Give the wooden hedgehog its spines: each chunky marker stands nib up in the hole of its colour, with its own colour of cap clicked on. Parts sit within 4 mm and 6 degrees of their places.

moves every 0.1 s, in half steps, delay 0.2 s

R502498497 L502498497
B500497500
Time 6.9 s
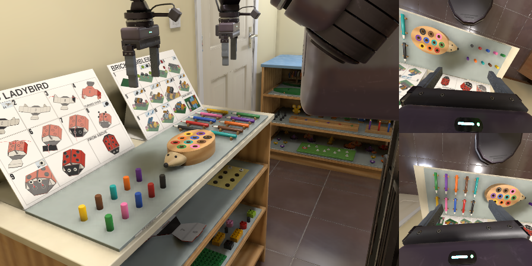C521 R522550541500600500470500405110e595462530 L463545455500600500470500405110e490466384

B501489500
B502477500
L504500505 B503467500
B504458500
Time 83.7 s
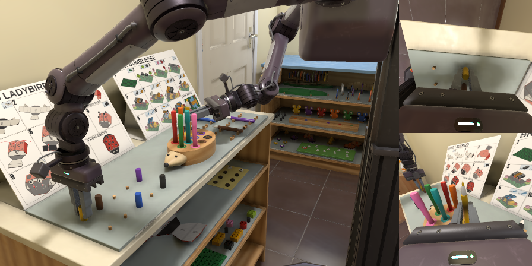C521 R484588509406522473472500596013e577526580 L429611410500600500413500549015e489500389

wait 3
R503516502e488506492 L503478499
R502532501 L504458500
R503530499 L505440503
R504520500500500500513 L508432510
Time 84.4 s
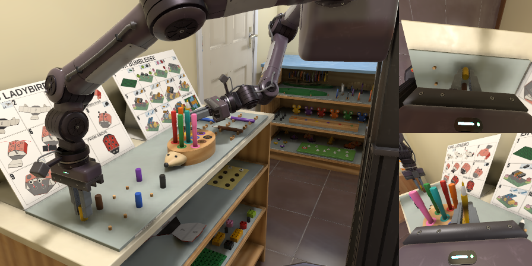C521 R484591510406522473472500596013e576528578 L429608410500600500413500549015e490497387

R502508501 L516434523
L526446538
L531460551
L536472559e495482511
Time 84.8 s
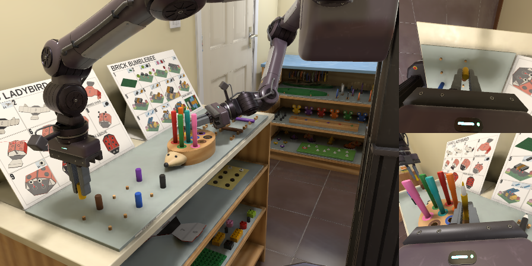C521 R484595510406522473472500596025e575529577 L431594413500600500413500548015e491490382

R506498502 L537478560
R515496503 L537480560
R531488508499504494500 L539482561
R543484514497506486500 L538480563
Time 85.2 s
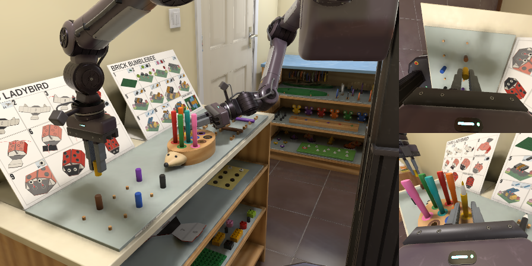C521 R485595510406522473472500596026e576529578 L438588426500600500413500548015e490487383

R545486522498510477500 L538480563
R539488532498514470506 L538480563
R524494544496514466500 L538482563
R511502550496514466500 L537482560e492494535
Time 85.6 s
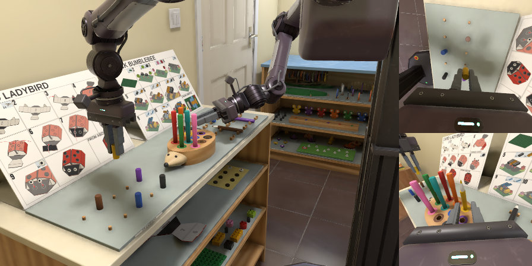C521 R494592514409535478479505598026e583521584 L446584440500600500413500548015e489486388

R501506550496516466500 L537482560e492488535
R498506551496516466500 L536480559
R498506551497514467500 L536480562
R500508552497514467500 L537480560e494480546
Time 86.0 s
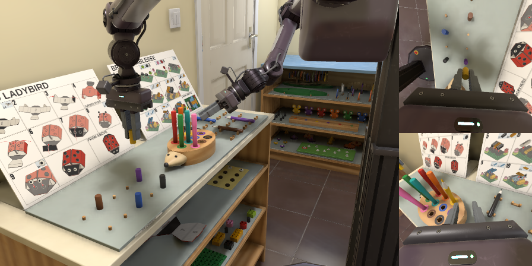C521 R495593525419557487493512599032e589511589 L454580454500600500413500549015e487484395

R500506552496514466500 L537480560e496476547
R500506552496514466500 L537480560e497486553
R500508552497516465500 L537482560e500478552
R501508550497516465500 L536480559e502478556
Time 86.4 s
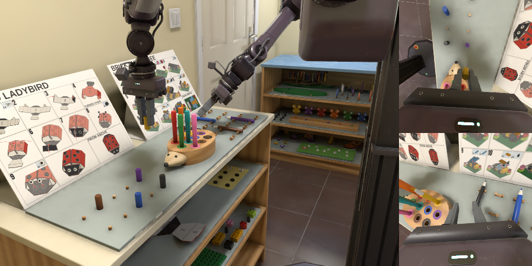C521 R494594537434575493507515599032e589505590 L462576468500600500413500548015e486480405

R499508549497514465500 L536482559e503488554
R501508550497514465500 L537486560
R501506550497516465500e448492492 L537488560
R501506550498516466500e444490490 L537490560
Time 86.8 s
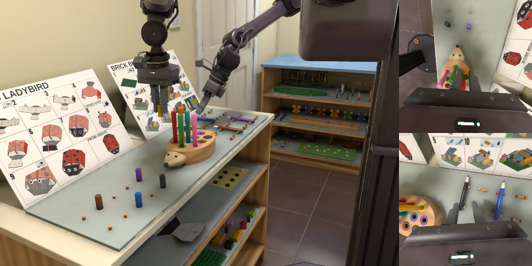C521 R493596549455589497522514597032e581503590 L470572482500600500413500549015e487476416

R499504549497514467500 L537494560e513490561
R500506548496514466500 L537496560e518486564
R502506549497514465500 L539498558e518500561
R500504548497514467500 L535500556e518508557
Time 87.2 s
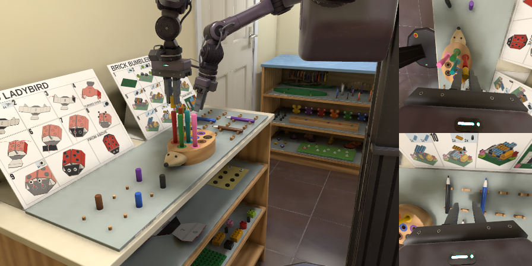C521 R493598561479598498536509593032e570501587 L478571497500600500413500549015e489475430

R498502539498512473500 L527502546
R501502532498510477500 L522502533
R501498517499506487500 L515498514
L507498500
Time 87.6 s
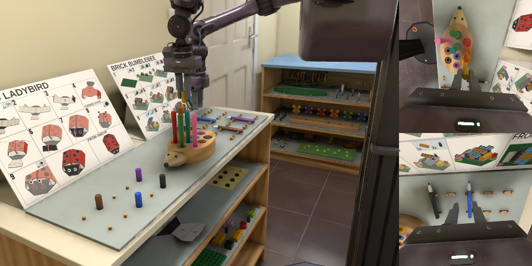C521 R492599571502600497547502588032e558501581 L485571509500600500413500548015e493476440

R502498497
hold
hold
hold
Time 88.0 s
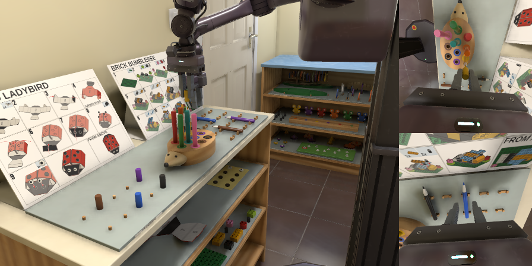C521 R493599573506600496549501587032e557502581 L486571510500600500413500549015e493476440

L500500496
R502498494
L500498496
R502496497 L500498496
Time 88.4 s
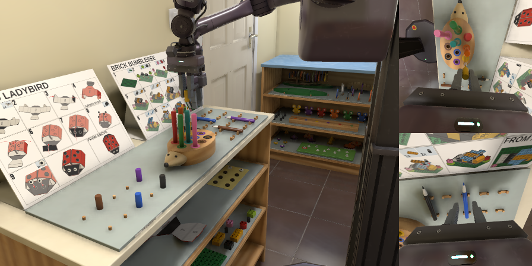C521 R492599573506600496549501587032e557502581 L486571510500600500413500549015e493476440

hold
hold
R506520494497500491500e469506478 L502512497
R511542490492500483500e447512461 L502524497
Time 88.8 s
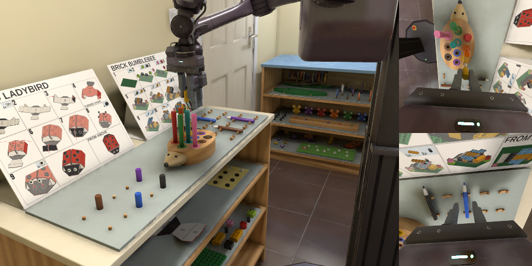C521 R492599573506600496548501587032e557502581 L486571510500600500413500549015e493476440

R511546490490500482500e444516454 L500530496
R510540492493500486500e450518456 L499530497
R512532493495500492500e467518469 L502530497
R510522495499500497468 L504528498
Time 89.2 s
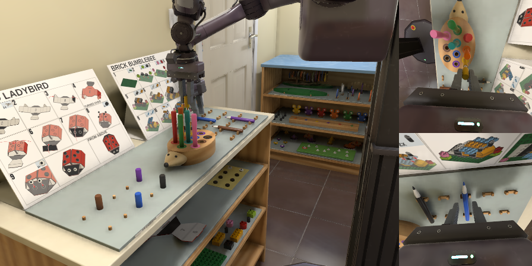C521 R494609571519598490548500587032e546504573 L485578509500600500413500548015e493480441

R507512497 L506536494
L504546493
L502554494498500499500
L502560494
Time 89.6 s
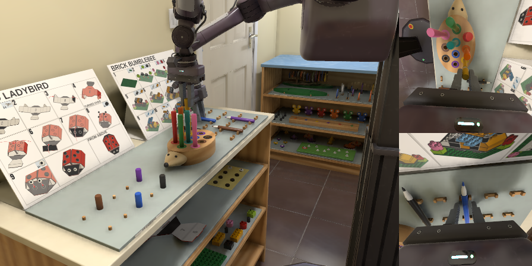C521 R496612571519598489549500587014e545506571 L486579510499600501412499548015e493481441

L503558492
hold
hold
R499478497500498507500 L504506498
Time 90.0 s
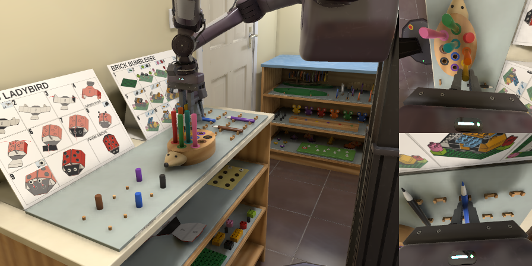C521 R496612571520597489549500587013e545506571 L485585509500600499412500548015e493484443

R499456494502494516500 L501500498501500498511
R501446491505490525500
R506450480507488530500 L504500498
R506456468504486534500
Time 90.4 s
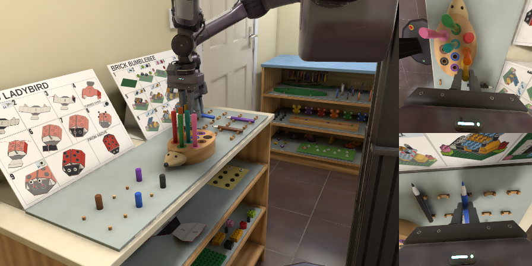C521 R495605570509599492544503590013e554501580 L485585509500600499412501548015e493484443

R504464460504484534500 L503498495
R502470453506486535500 L500490496
R503474452506486535500 L499480497
R505476451504486534500 L500458496
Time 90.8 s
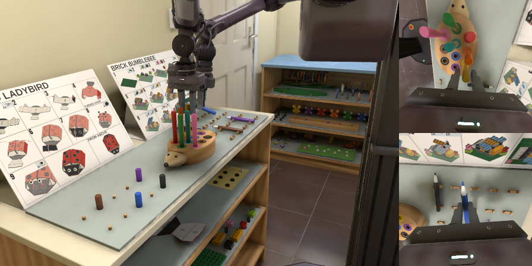C521 R496597562484599496533509594013e571497588 L486584509500600500412500548026e493484442

R505476451504486534500 L499440487500500500504
R504476453506484535500 L489448457e488462459
R504476453506484535500 L478468424
R504474450506486535500 L471486405
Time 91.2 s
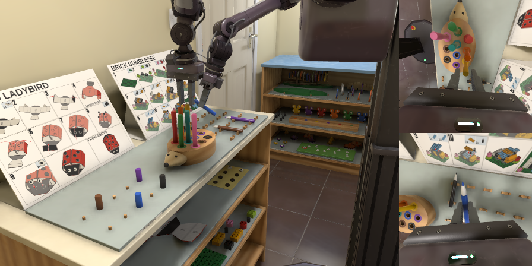C521 R496592553462592497521512597013e581497591 L485575507500600500412500548026e492480439

R504476450506486535500 L470500399
R504476453506486535500 L471504401
R504476453506486535500 L472506403e494492417
R504474453506484535500 L473510402e499494421
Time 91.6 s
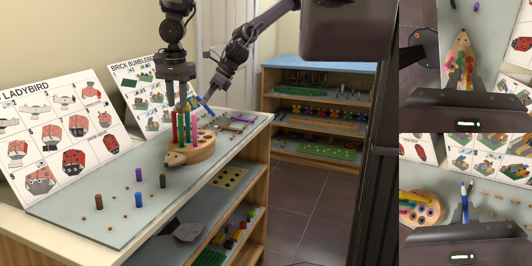C521 R497586542437577495505510599013e594498592 L478573484500600500412500548030e487475416

R503474454506484535500 L472516403500500500500e502504423
R503474452505486537500 L470522402e506506428
R503474452505486537500 L471528405
R503476462505488532500 L471536408
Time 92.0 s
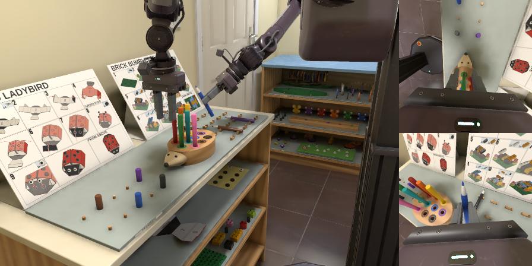C521 R498581532420559490491505599013e596501591 L471577463500600500412500548030e488474398

R502482471504490524500 L473542409
R502488482503494514500 L475546413
L476550415
L476552415e515534455
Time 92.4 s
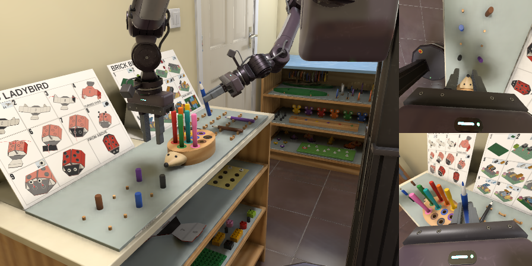C521 R499577525412544485484500599013e594506590 L465586443500600500412500548030e491479384

Re490498501 L476550420e514542457
L479544429e515538462
L484534444e511526476
L492518471
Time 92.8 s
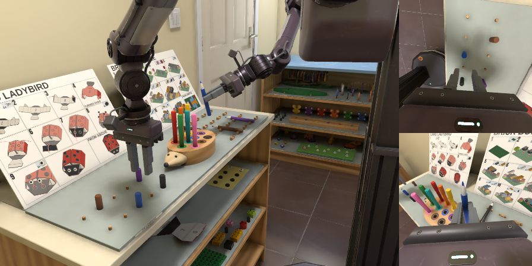C521 R499577525411544485484500599013e593506590 L459597425500600500412500548030e495487374

hold
hold
L503498499
hold
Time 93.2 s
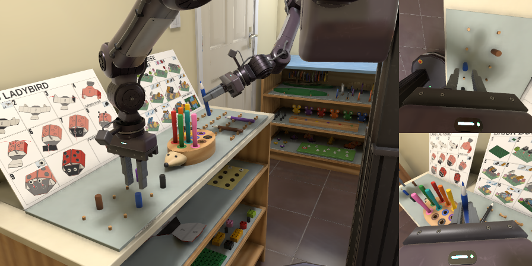C521 R499577525411544485484500599013e593506590 L458600421500600500412500548030e495488372

hold
L502498501
L503498502
hold
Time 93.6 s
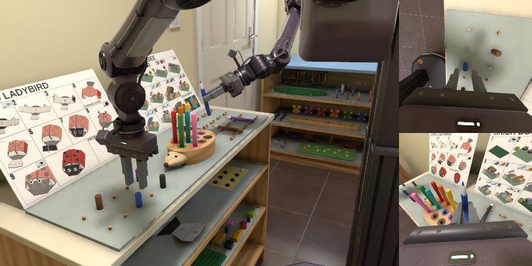C521 R499577525411544485484500599013e593506590 L458600421500600500412500548030e495488372

L503498499
hold
hold
R498502470498498506500 L503518499
R495504442496494514500 L503536499
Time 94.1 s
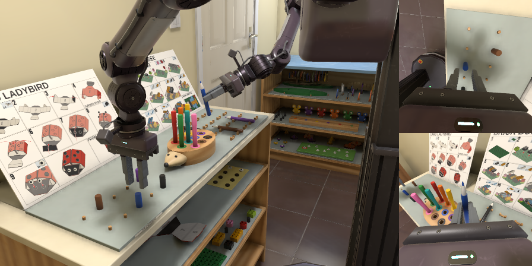C521 R499577525411544485484500599013e593506590 L458599422500600500412500548030e495488372

R492506421495490518500 L503540499
R487508413496488521500 L501536498
R474512422496490521500 L502528501
R463518440497490519500e441552459 L503520499500500500470
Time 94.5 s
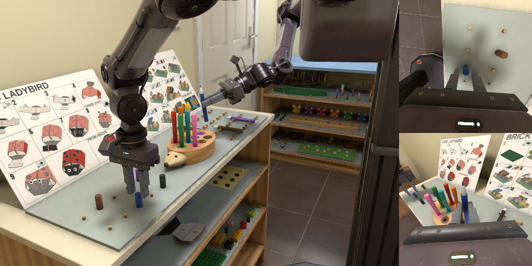C521 R496579509408532478477501597013e582518585 L458608422500600500412500548030e494492375

R471522467497494512500 L503510499
R488526490
R498524499500500500500 L502498501
R502518501
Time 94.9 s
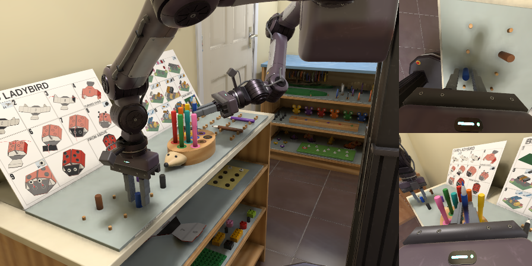C521 R490584501406522473473500596013e573527578 L458611421500600500412500548023e494494376

R503516499
R503516499
R502510501
hold
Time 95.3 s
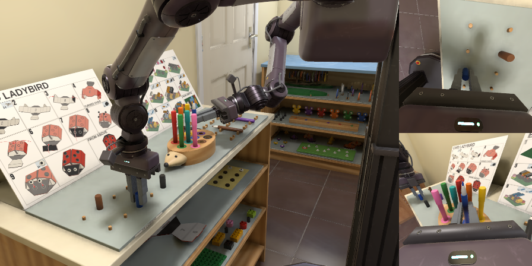C521 R490588501406523473473500596013e573529577 L458611421500600500412500548015e494494376

hold
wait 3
R503498502 L502498501
hold
hold
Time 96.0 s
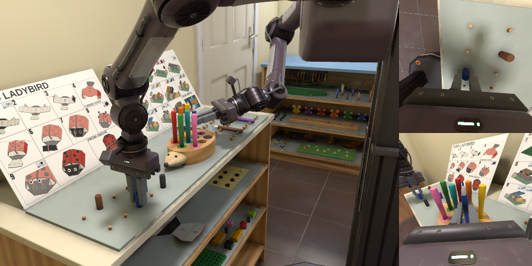C521 R490588501406523473473500596013e573529577 L458611421500600500412500548015e494494376

R503516502 L502482501
R502530501 L502466501
R502530501 L503454499
R503522499500500500513 L506448502
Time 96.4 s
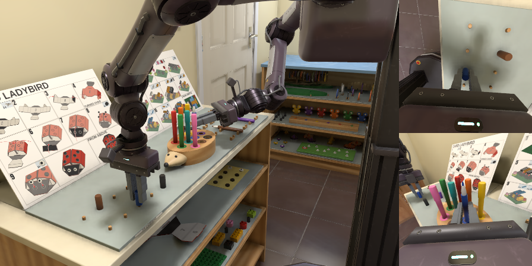C521 R490591501406522473472500596013e573530576 L458608422500600500412500548015e494493375

L506444509
L510444518
R502500501 L513450528
R503500502 L517458537
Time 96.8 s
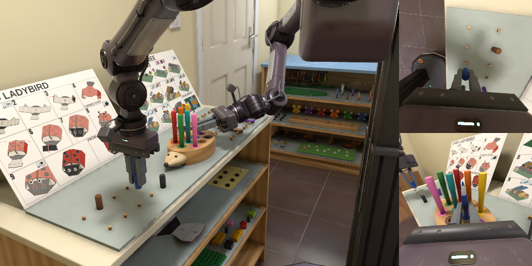C521 R490595501406522473473500596026e573533574 L459595424500600500412500548015e496487372

R506498502 L520466546
R512496503501500498500 L523472548
R526490507500502493500 L522472550
R540484512499506487500e516478520 L522474550
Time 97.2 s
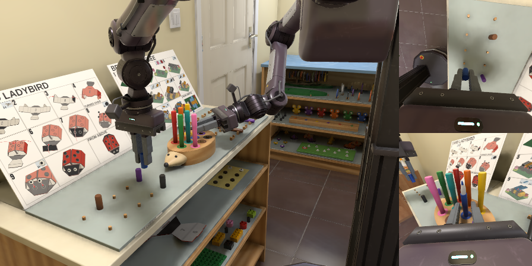C521 R491595501406523473473500596026e573532575 L463588433500600500412500548015e494485375

R542484515497510479500 L523474548
R536486521497514472506 L523474548
R528484527497516467500 L522474550
R521484530496514466500 L523474548
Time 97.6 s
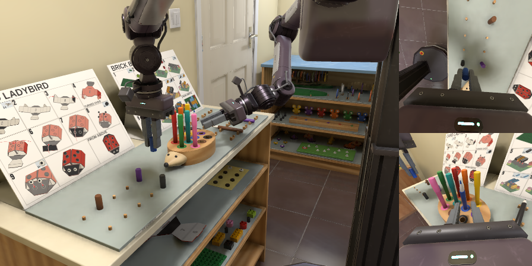C521 R499591505409537480480506598026e578526580 L468582444500600500412500548015e491483381

R513486535496514466500 L523474548e488488537
R507488538496514466500 L522476550e488484540
R504488538496514466500 L522476550e491472544
R506490539497516467500 L522478550e492472545
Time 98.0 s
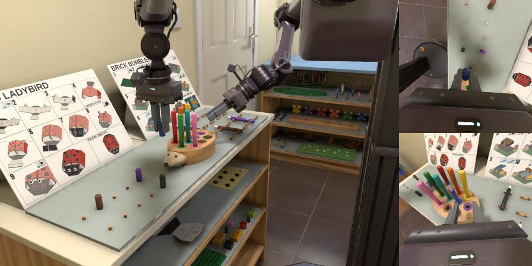C521 R502589513420559488494512599032e584514587 L472577456500600500412500548015e489480389

R508494539497516467500 L522480550e493482548
R513500539496514466500 L524484551
R517504540497514465500 L524486551e495490549
R518510538497514465500 L524488551e499478554
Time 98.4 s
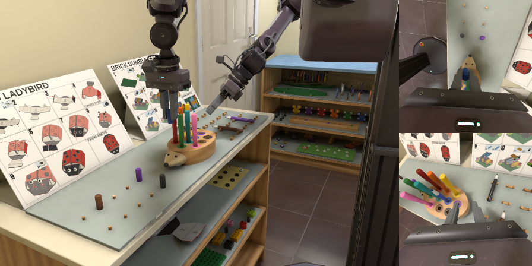C521 R503587522436577494509515598032e587506590 L477572467500600500412500548015e487476400

R519514536497516465500 L524490551e500484555
R522516533495516463500 L524494551e501494553
R523518531495516463500 L524496551502500501500
R524520530497514465500 L523498553
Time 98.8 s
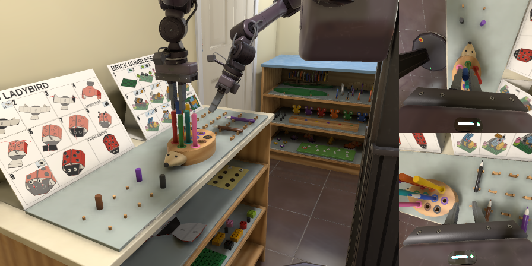C521 R507589531458591498524514596032e581503590 L482571479500600500412501548015e487473411

R526520526497514465500 L526502552
R526522526496516466500 L524502551
R524522525497516467500 L523500548
R524522522497514467500e461502487 L521500545
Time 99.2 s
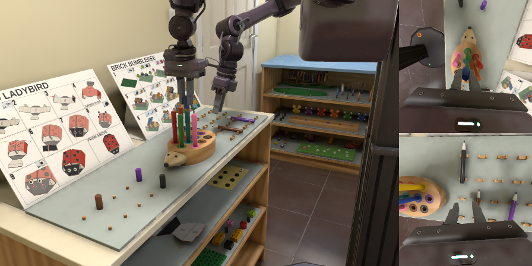C521 R511594537480598498537509593032e576503588 L487571490500600500412500548015e488474420

R521518519497512472500e465500487 L518500535
R516512515498510477500 L513500525
R510506507499504487500 L507500512
R504502500 L504500500
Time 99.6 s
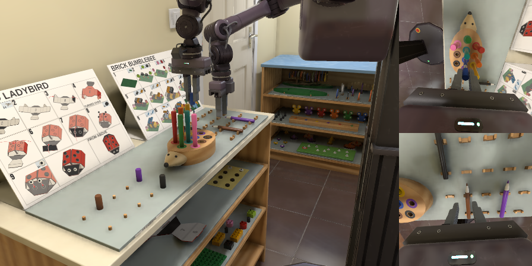C521 R516599543504600497548501588032e568504586 L491571501500600500412500548015e490475431

hold
hold
hold
R501498498
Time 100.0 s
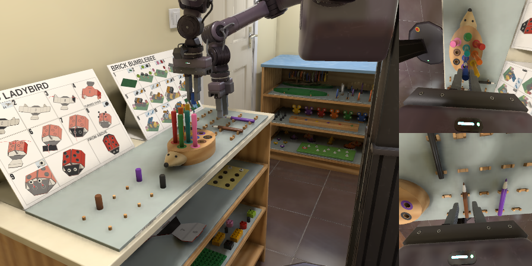C521 R516599543506600496548500588032e568504586 L491571501500600500412500548015e490476432

R499498497 L500498496
R500498496
L500500496
hold
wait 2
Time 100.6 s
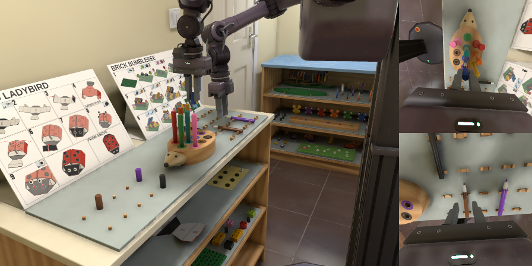C521 R516599543506600496548500588032e568504586 L491571501500600500412500548015e490476431

R506520494497500491500 L502510497
R511540490492500483500 L503524495
R511546490490500482500 L500530496
R510542492491502485500 L499530497
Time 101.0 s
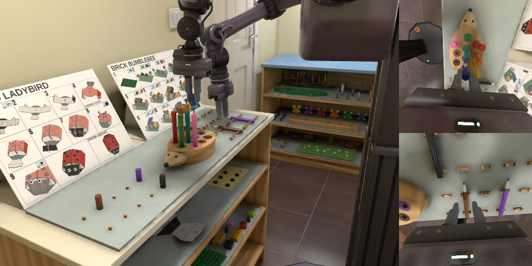C521 R517602542511599494548500588032e566505585 L491573501500600500412500548015e490476432

R510534492 L502530497
R509524494498500499468 L504528498
R505512496 L504524498
L501522498
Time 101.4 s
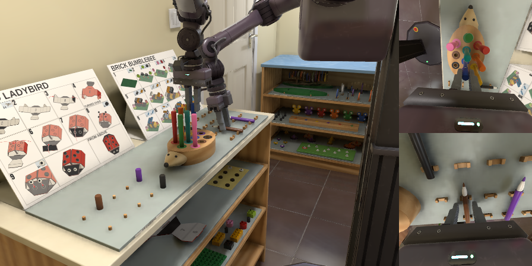C521 R519612541519597489549500587032e562510581 L491581501500600500412500548015e489481433

L499520497
R501498498 L502524494
L502524494
hold
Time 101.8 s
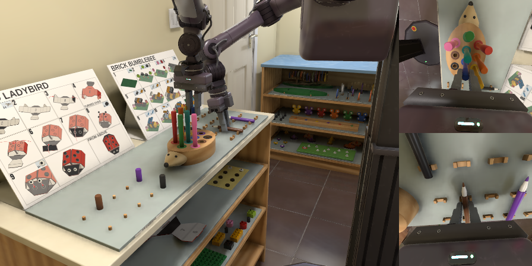C521 R519612541519598489549500587013e562511581 L491583501499600501412499548015e489483433

hold
hold
hold
R497478498501496506500 L503510492e503500507
R497458498503494514500 L503500492498500499511
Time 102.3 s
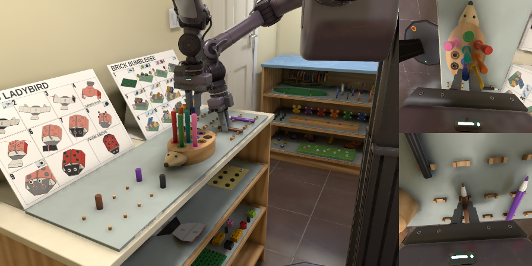C521 R519612541519597489549500587013e562511581 L491583501500600501412499548015e489483434

R497456498506490523500 L502498494
R497460493507488530500
R494462491506486535500
R489464488506486535500
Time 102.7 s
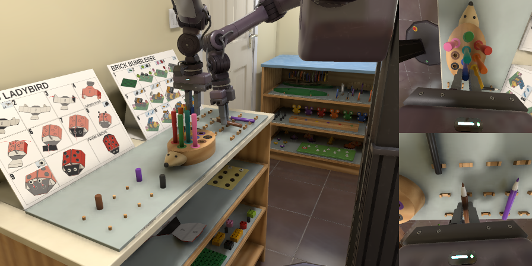C521 R518605541507600493543504590013e567507585 L491583501500600500412500548016e489482433

R485468486504486534500 L502492497
R482472484504486534500 L499484497
R480472483506486535500 L497460493
R479474481506486535500 L492440483500500500504
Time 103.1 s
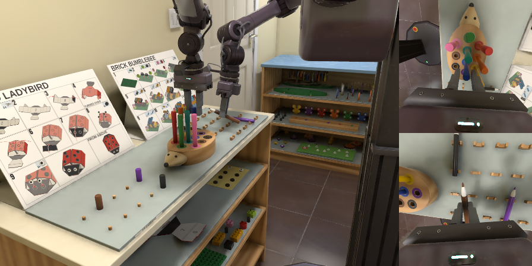C521 R514596538477597496529511595013e581503589 L491582501500600500412500548026e489481433

R480474480506486535500 L472452455
R480474480506484535500 L451478425
R478472479506484535500 L440496412e489486424
R478474479506486535500 L440502409
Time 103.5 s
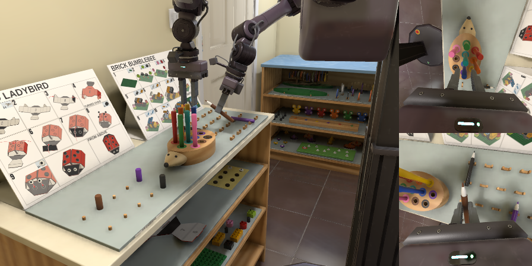C521 R510591534453588497515512598013e590502591 L485572492500600500412500548026e488476422

R479474481506486535500 L440502412
R479472484506486535500 L441506414
R479472481505486537500 L442510413
R479472481505486537500e499510497 L440514412e505500444
